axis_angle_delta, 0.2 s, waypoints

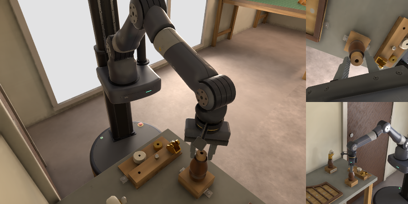R 673 32 151, 0 0 -100, -56 -83 0, 39. Base. Camera 951 -252 644, -71 33 -62, 43 90 -1

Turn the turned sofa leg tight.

position: 0.0 0.0 0.0; rotation: 0.40 -0.70 -0.59 0.3
